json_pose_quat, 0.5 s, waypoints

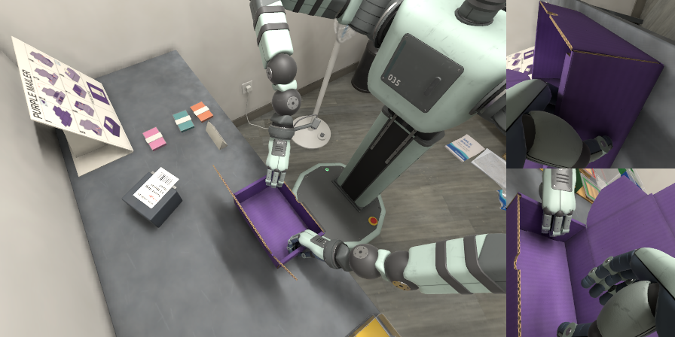R 458 -38 920, 6 6 -100, 67 73 9, 40, tips 13 13 104, 18 66 105, 3 66 105, -10 66 102. L 505 145 813, 43 -3 -90, -2 100 -4, 5, tips 13 -32 103, 17 -49 105, 3 -50 104, -11 -51 102. Base. Camera 689 197 1510, -27 -43 -86, -85 53 0
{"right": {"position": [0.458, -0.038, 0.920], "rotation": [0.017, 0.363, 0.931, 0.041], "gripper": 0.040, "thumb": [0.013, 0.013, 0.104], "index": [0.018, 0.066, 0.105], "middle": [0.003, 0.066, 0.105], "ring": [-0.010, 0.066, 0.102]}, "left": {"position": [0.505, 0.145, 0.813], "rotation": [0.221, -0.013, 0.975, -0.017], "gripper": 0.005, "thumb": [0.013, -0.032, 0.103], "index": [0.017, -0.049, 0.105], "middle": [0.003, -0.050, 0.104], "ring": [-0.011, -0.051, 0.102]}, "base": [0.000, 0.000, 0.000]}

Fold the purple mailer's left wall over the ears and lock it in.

{"right": {"position": [0.458, -0.040, 0.919], "gripper": 0.039, "thumb": [0.013, 0.014, 0.104], "index": [0.018, 0.065, 0.105], "middle": [0.003, 0.065, 0.105]}, "left": {"position": [0.504, 0.147, 0.813], "rotation": [0.221, -0.014, 0.975, -0.017], "gripper": 0.000, "thumb": [0.014, -0.044, 0.099], "index": [0.017, -0.043, 0.103], "middle": [0.003, -0.046, 0.103], "ring": [-0.010, -0.049, 0.102]}}
